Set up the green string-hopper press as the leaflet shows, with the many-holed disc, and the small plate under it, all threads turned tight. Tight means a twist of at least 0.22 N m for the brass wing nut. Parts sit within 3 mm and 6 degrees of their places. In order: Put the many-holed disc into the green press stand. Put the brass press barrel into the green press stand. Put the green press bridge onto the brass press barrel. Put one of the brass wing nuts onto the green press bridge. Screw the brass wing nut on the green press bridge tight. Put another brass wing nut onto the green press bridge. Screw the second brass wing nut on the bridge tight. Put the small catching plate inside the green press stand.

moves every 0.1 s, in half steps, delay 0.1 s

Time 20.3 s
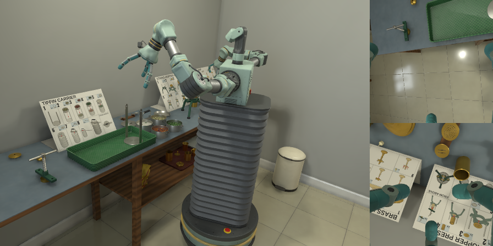C522 R570628840476587542422508438062t500461641i533519641m466519641e648580784 L449578568451587500525514596142t500582647i571459647m429459647e513576533

R504532499525412457500
R502530498525412457500
R502530498525412457500
R502530498525410457500
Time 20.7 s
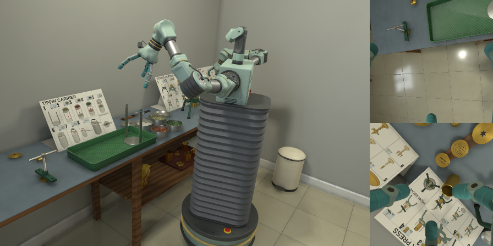C522 R571633840476587542463532413062t500461641i533519641m466519641e648577784 L449578568451587500525514596142t500582647i571459647m429459647e513576533

R502532498525410457500e491486503
R502532498525410457500
R502532498525410457500
R504530499525410457500
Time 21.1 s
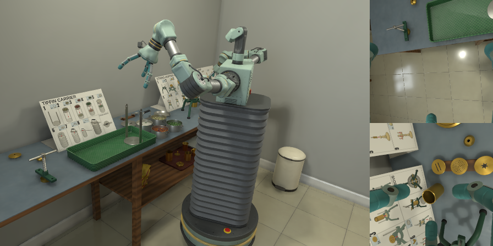C522 R571638840476588542516546413062t500461641i533519641m466519641e647574784 L449578568451587500525514596142t500582647i571459647m429459647e513576533

R504530499524410459500
R504530499524410459500
R502530498526412460500
R502530498527412458500
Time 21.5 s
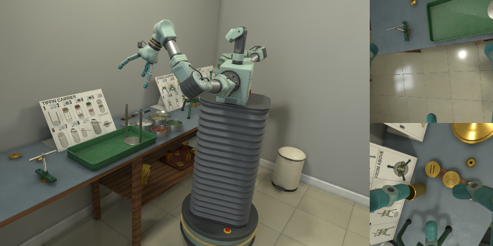C522 R571643840476588542564547439062t500461641i533519641m466519641e645571784 L449578568451587500525514596142t500582647i571459647m429459647e513576533

R502530498527412458500e483486507
R502532498525410457500e480486509
R504532499525410457500e480488509
R504530499525410457500
